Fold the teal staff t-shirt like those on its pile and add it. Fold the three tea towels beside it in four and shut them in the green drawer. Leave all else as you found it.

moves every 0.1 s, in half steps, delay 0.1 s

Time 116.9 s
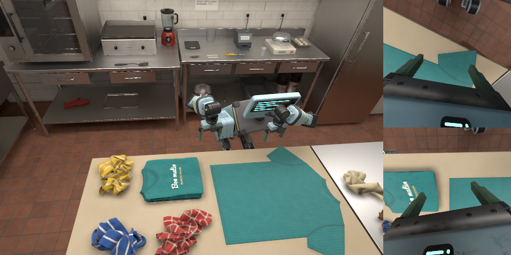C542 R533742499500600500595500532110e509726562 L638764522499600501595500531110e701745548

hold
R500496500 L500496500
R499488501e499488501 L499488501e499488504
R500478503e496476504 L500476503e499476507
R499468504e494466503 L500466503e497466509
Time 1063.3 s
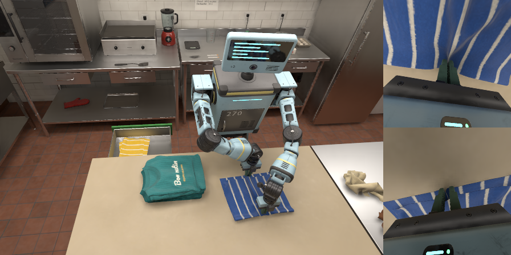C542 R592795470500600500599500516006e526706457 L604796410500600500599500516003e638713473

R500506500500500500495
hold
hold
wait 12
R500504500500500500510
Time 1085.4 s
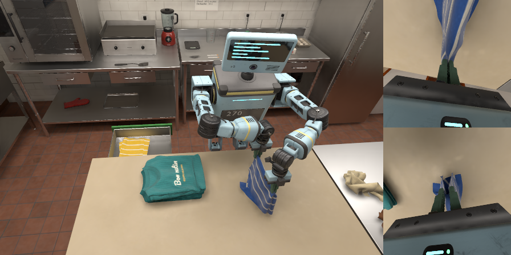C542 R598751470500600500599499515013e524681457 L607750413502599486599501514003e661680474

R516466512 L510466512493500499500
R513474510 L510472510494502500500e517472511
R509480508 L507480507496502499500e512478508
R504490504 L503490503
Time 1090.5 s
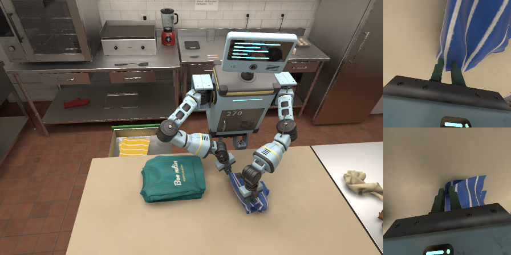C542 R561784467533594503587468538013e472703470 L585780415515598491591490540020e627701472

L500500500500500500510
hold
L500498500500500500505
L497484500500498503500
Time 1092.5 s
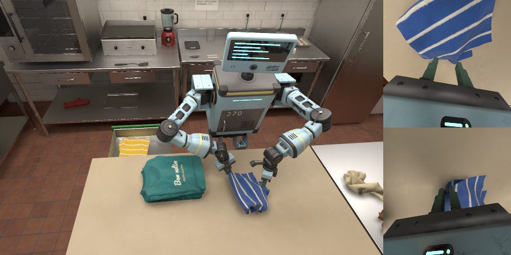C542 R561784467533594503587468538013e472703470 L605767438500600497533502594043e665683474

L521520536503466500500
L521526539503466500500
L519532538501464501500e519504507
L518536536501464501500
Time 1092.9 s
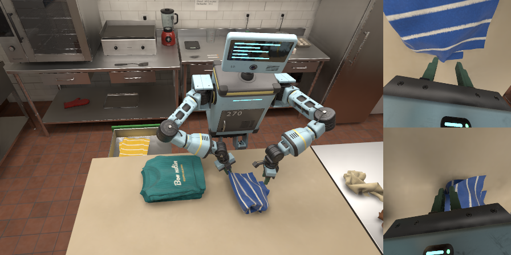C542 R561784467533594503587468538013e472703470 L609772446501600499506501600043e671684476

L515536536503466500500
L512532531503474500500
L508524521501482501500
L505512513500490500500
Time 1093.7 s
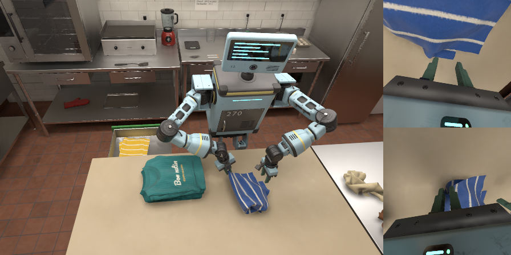C542 R561784467533594503587468538013e472703470 L613780454500600501480499598043e675687477

L514524500500496500500
L517530500500494500500
L514526500500494500500
L508514500
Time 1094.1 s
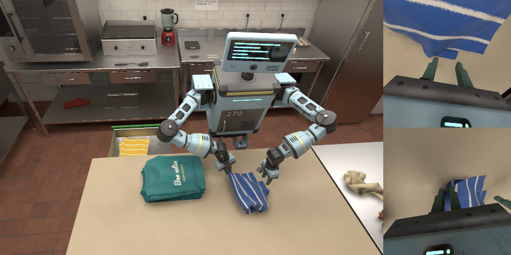C542 R561784467533594503587468538013e472703469 L615785454500600501477499597043e676689478

L503504500
hold
hold
L500512500497498500500
L500522500
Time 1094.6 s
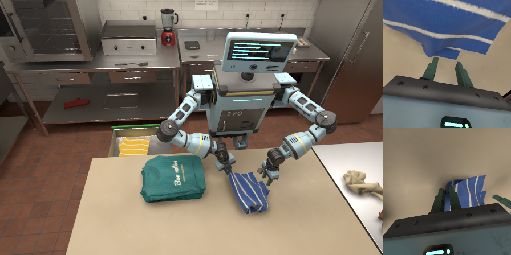C542 R561784467533594503587468538013e472703469 L616786454500600500476500597043e677691478

L500526500
L499522499
L500514500
hold
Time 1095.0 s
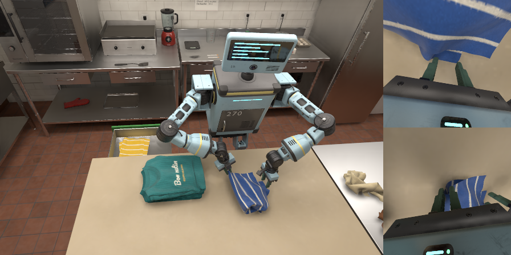C542 R561784467533594503587468538013e472703469 L616792454500600499475501597043e676694478

hold
hold
L500502500
L500506500
L500510500e494500497
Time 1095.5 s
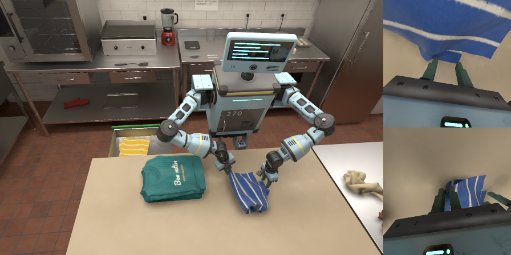C542 R561784467533594503587468538013e472703469 L616792454500600499475501597043e676694478

L500510500
L499510499
L500512500501500501500
L500512500
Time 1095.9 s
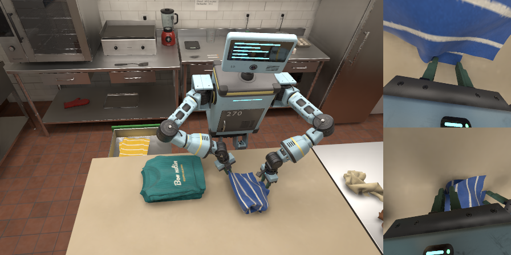C542 R561784467533594503587468538013e472703469 L616795454500600500475500597043e675696477

L500510500
L500506500
L500500500
hold
hold
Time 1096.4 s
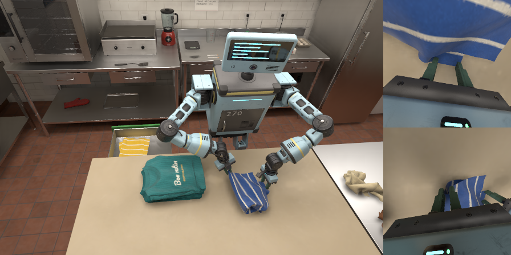C542 R561784467533594503587468538013e472703470 L616796454500600500475500597043e675696477

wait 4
L500504500
L500506500
L500508500
hold
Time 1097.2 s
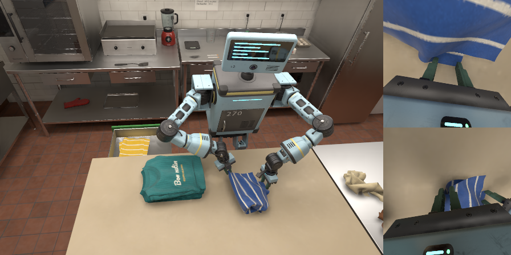C542 R561784467533594503587468538013e472703470 L616796454499600500475500597043e675696477

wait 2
L500506500
L500506500500500500494
L501506499
L501506496500500500490
L501506496
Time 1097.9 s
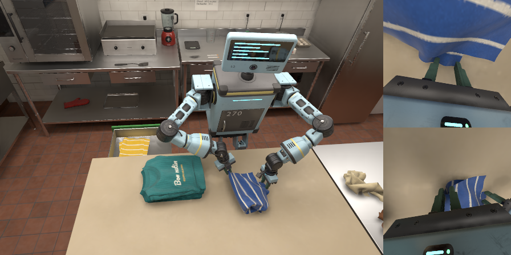C542 R561784467533594503587468538013e472703469 L616796453499600500475500597032e675696477

L501506496499500499497
L503506494
L504506496501500499496
L504506496
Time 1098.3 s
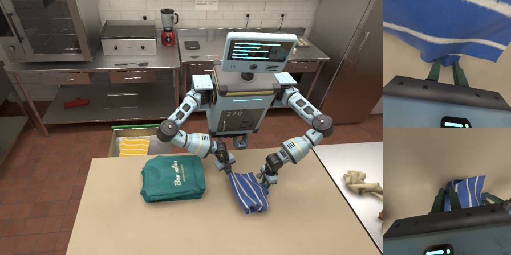C542 R561784468533594503587468538013e472703469 L616796452500600500475500597025e675696477

L501506496500500500496
L503508494
L503508494500500500495
L503506494
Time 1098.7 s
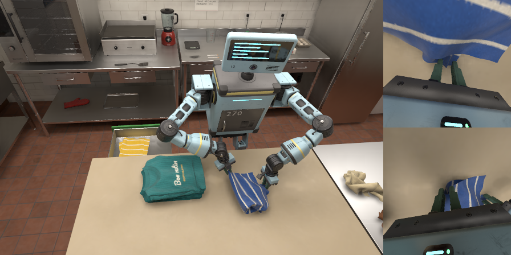C542 R561784468533594503587468538013e472703469 L616796451499600500475500597017e675697477

L504506496500500500496
L504508496
L504508496501500499494
L504506493501500499494
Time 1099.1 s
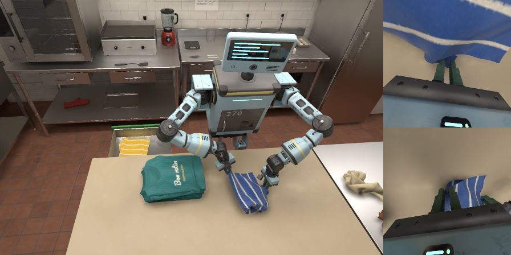C542 R561784467533594503587468538013e472703469 L617796450499600500475500597006e675697477

L503506491500500500495
L504508493
L503508497
hold
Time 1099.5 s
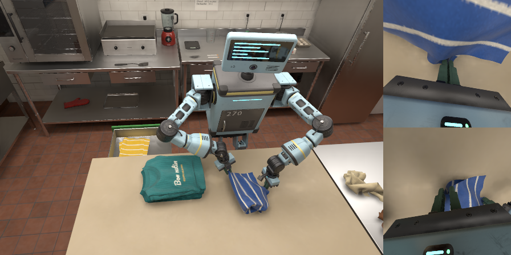C542 R561784468533594503587468538013e472703469 L617796449499600500475500597002e675697477

hold
L501506499
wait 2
R500494497499496501500 L511494503500504497500
R500486497499494501500 L523482505500506497500
R499478499496490502500 L531464508499510499500
R496472499494486503500 L537454513500516500500
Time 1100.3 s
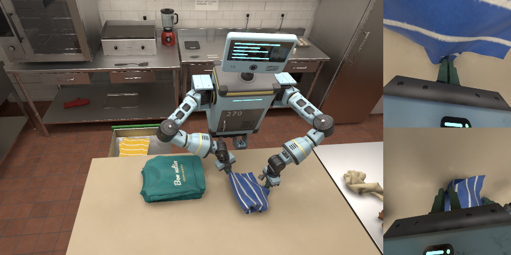C542 R561783467533594504586469541013e472702469 L619794449500600500477500597002e676695478

R493466499494484506500 L543450516500520500500
R492464500494484506500 L546450516501522499500
R492462500494484506500 L544450514501524499500
R493458499494482506500 L541450515501524499500
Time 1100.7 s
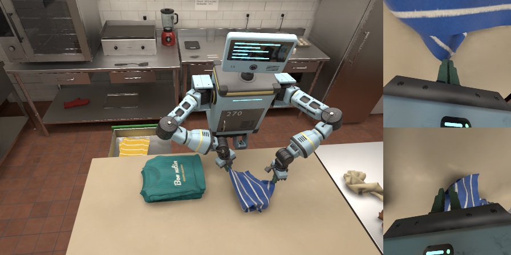C542 R560776467529596503581473552013e472697469 L629783452501600499491501600002e686687483

R490456499494482506500 L539448515500524500500
R489456497496484504500 L537446513500524500500e532462533
R489454500496484504500 L531444513501522499500
R487450499496482504500e494462506 L529442513501522499500
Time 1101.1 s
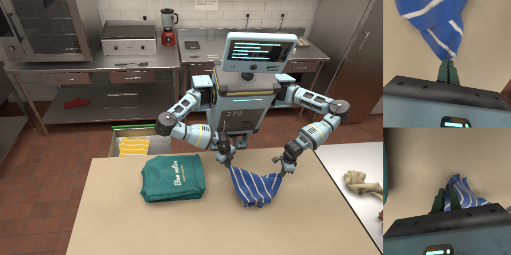C542 R558766467526597503575478563013e471691470 L637771455500600499510501600002e695680491

R486450498496482504500 L526440516501522499500
R486450498496482504500 L526440516500522500500
R486446498496482504500 L522438515500520500500
R486446498496484504500 L520438516503520500500
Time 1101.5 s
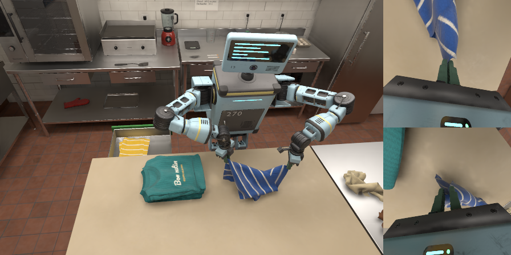C542 R555755466522597503566483574013e469683472 L643758459501600499527501596002e702673499

R486446498496484504500 L522438518501522499500e521476536
R486446498496484504500 L520440516500522500500e518476536
R487446499496484504500 L519440518501520499500e518476536
R487444499497482503500 L519438518501520499500
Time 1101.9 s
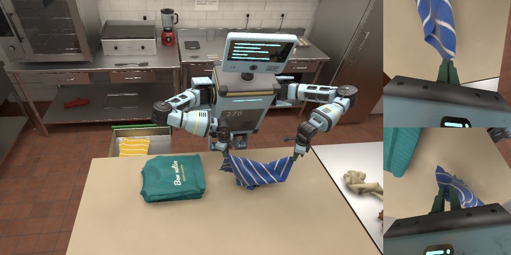C542 R552742466519598502556487582013e466677475 L648744462500600499542501591002e707668507

R486444498497484503500 L519438518501522499500
R486442498496484504500 L519438518500522500500
R489442500497484506500e497470511 L519438518500520500500
R489442500499486504500e499470513 L520440519501520499500
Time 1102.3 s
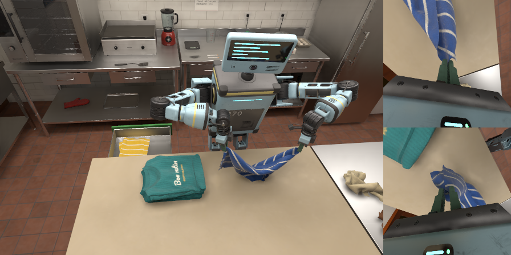C542 R549730466517599502545491589013e464672478 L652730466501600499556500583002e711665515

R489440500499486504500 L517438519501520499500
R489440500499486504500 L517440519503520500500
R489438500497486503500 L517438519500520500500
R489438500497486503500 L516438521500520500500e503486525
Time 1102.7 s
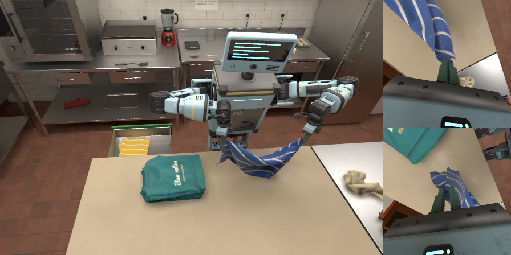C542 R546716466514599502535493593013e464666480 L656716471501600500568500573002e713663522

R489436500497486506500 L515438522501520499500e503484525
R489438500497486506500e507472510 L513438521501520499500e502486521
R492438500499486504500e506472511 L513438521500518500500e502490518
R492436500499486504500 L513440521500518500500e499488516
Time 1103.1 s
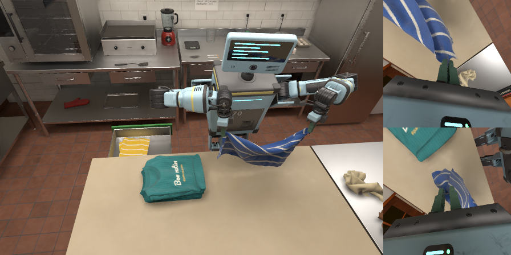C542 R544702466511599501524496597013e465661483 L660702475501600500579500562002e714660528

R492448500499488504500 L512452517501516499500e499488513
R493466502499492501500 L507466513501512499500
R497482500 L503482506
hold
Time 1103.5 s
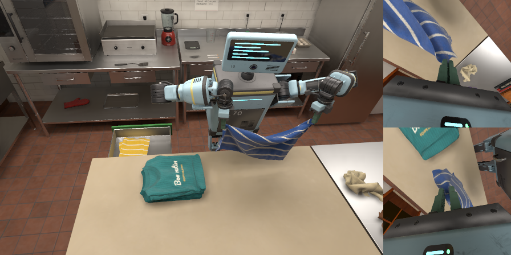C542 R542691466509600501516498599013e466656484 L662691479501600500586499552002e715658531

hold
hold
hold
hold
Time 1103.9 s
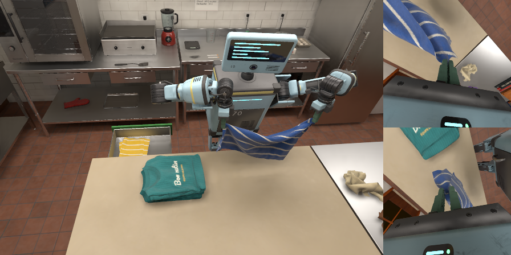C542 R542690466509600501515498599013e466656484 L662691479501600500586499552002e715658531

hold
hold
hold
hold
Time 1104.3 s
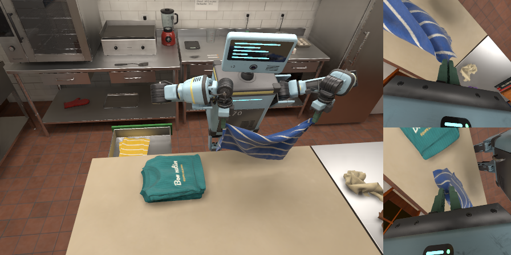C542 R542690466509600501515498599013e466656484 L662691479501600500586499552002e715658531

hold
hold
hold
hold
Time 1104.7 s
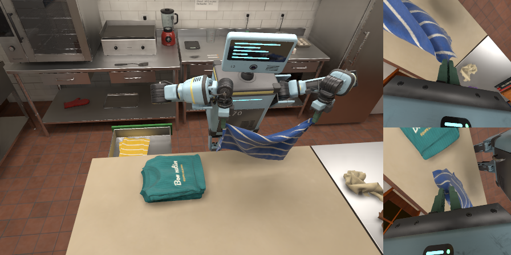C542 R542690466509600501515498599013e466656484 L662691479501600500586499552002e715658531

hold
hold
hold
hold
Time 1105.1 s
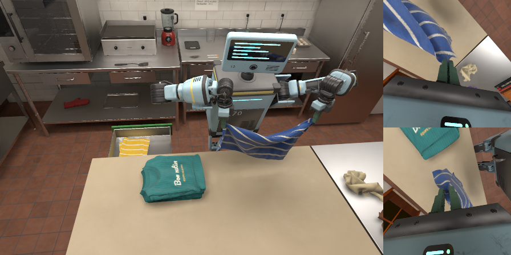C542 R542690466509600501515498599013e466656484 L662691479501600500586499552002e715658531

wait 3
L499500501
R493506499 L492508500
R487514499 L483516500
R480522495 L473526499501500501500
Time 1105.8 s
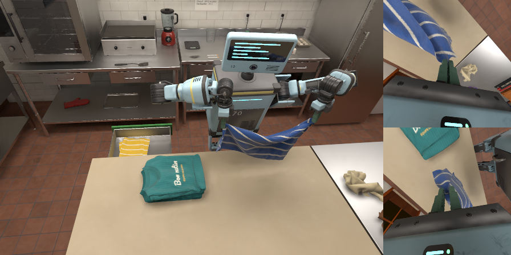C542 R541691466509600501515498599013e466657484 L661691479501600500586499552002e714658530

R476528494 L466534498
R476532494 L464540494
R477534492 L469540492499500501500
R481538488500498500500 L474542489
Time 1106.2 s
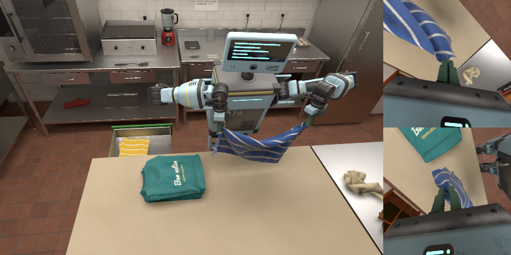C542 R536698465509600501515498599013e460663486 L654700478501600500586499552002e713658525

R487540485499496501500 L481544485e494504480
R495538473499496501500 L489540476e494504480
R502534463500496500500 L499532469e492506479
R507532457500494500500 L503530465e494506480
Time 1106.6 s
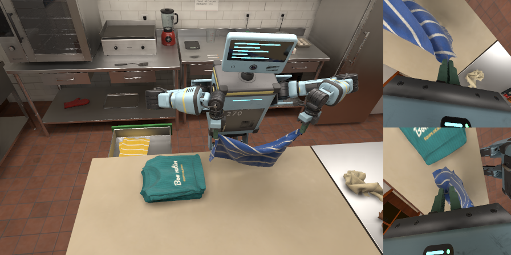C542 R534705461508600501513498599013e459666486 L650708475500600500585500552002e711659522

R507532457 L503532465e495508482
R507530460497496500500e511508486 L503532465
R508536463496496499500e510510487 L503536465499500501500
R507530460493496496500e507512490 L503532465494502500500
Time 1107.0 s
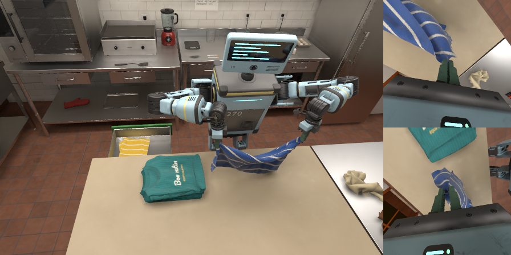C542 R535713452508600501510498599013e461669481 L651715467500600500585500552002e710660517

R507538460496496496500e507518487 L505540466
R507534460494496497500 L505536466497500500500
R509534462494498497500 L506536464497500500500
R509536462494498497500 L506538464496500499500
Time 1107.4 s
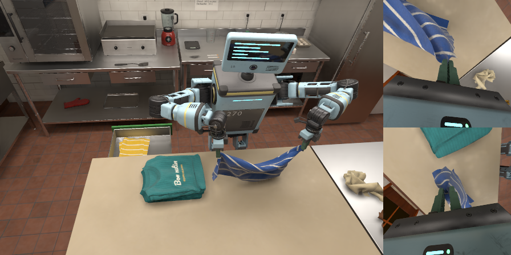C542 R536720443510599497507502600013e463672479 L652723460500600498586501552002e709663513

R509536462494496497500 L503538465494500500500
R508536463494496497500 L503538465
R508534463494498497500 L506538464497500500500
R509534462494498497500 L506538464496500499500
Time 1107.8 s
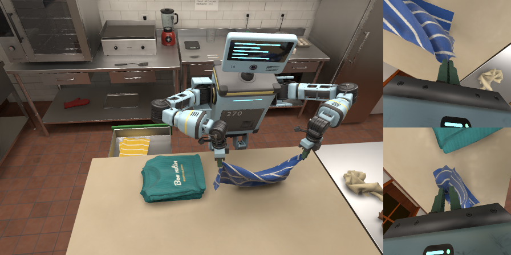C542 R538728435512599493505506600013e465676476 L653732452500600495586503552002e707667508

R510534463494496497500 L506538464
R510534463494496497500e515510487 L506538464497500500500
R510534463496498499500 L506538464494500500500
R509532464494498497500 L508538466
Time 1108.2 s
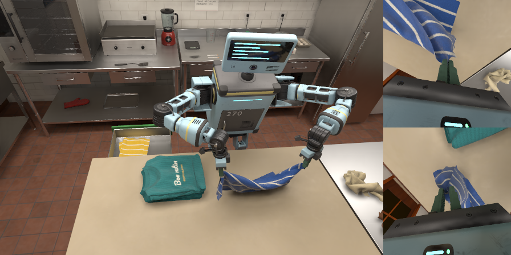C542 R540736426514598490503510599013e468680473 L654740444500600493586503552002e705671503

R508534466494496497500 L508538466497500500500
R509534464494496497500 L509538464497500500500e487514479
R510534466 L509538464496500499500e487512482
R510532466496498499500 L508538466e488516483
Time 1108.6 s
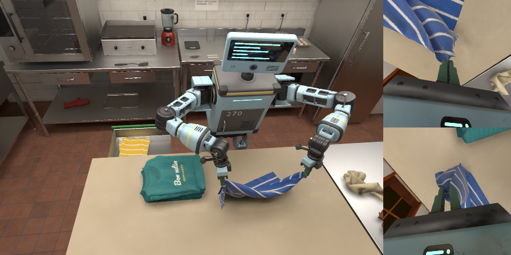C542 R542744418516598486500514599013e472683470 L656749436501600491586504552002e703674499

R510530466494496497500 L509536464496500502500
R511536469494498497500 L509540467497500500500
R511532469494498497500 L509536467496500499500
R509524473 L506530473
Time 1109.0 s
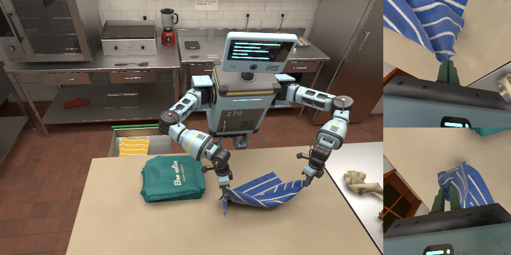C542 R544751411518597484499517599013e476687467 L658758428501599488585505552002e700679495

R507516481497498497500 L505522480497500500500
R503508491 L504510490
L501502499
hold
